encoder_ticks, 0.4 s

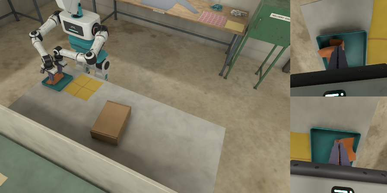R joints 82 2 -92 64 -101 96 61, 503 -31 78, -4 -21 -98, 3 -98 21, 4. L joints 79 18 -92 104 -104 76 -91, 396 -34 78, 5 -20 -98, -3 98 -20, 2. Torso joints 403. Base. Camera 1294 1176 1327, -61 -23 -75, -43 90 7
2976,2073,1006,2780,904,3143,2743,4,2943,2249,1006,3229,864,2912,1008,2,403,0,0,2048

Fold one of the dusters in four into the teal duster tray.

2954,1962,967,2646,880,3147,2731,2,2895,2342,997,3277,829,2834,968,0,403,0,0,2048
